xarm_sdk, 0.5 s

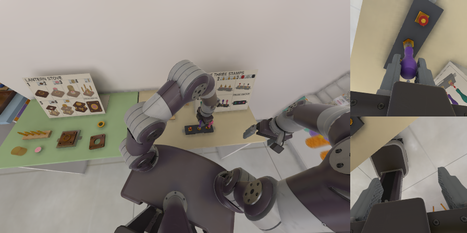R 295 -273 276, 1 0 -100, 0 -100 0, 94. L 385 -25 119, 0 0 -100, 75 66 0, 27. Base. Camera 5 20 784, 47 17 -87, 33 -94 0
right.set_servo_cartesian([295.5, -272.6, 275.6, 179.9, -0.7, 0.0])
right.set_gripper_position(850)
left.set_servo_cartesian([384.6, -25.3, 118.7, 179.9, 0.3, 131.0])
left.set_gripper_position(246)
base.move(0.0, 0.0, 0.0)

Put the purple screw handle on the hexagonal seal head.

right.set_servo_cartesian([295.5, -272.0, 275.7, 179.9, -0.8, 0.0])
left.set_servo_cartesian([384.3, -24.0, 117.5, 179.9, 0.4, 130.9])
left.set_gripper_position(192)
